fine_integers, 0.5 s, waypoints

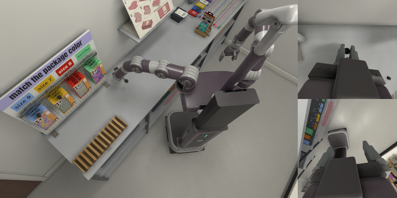R 345 -227 216, 0 0 -100, 0 -100 0, 94. L 406 641 66, 68 3 -73, 38 -87 32, 18. Base. Camera -502 507 1435, 41 -6 -91, -10 -99 2
34450,-22668,21554,31403,3,-34,9400,40564,64081,6612,26839,7281,10670,1846,0,0,0

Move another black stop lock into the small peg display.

34434,-22732,21547,31396,3,-11,9400,24377,70752,15351,24175,7733,18614,35,-9,-1,1
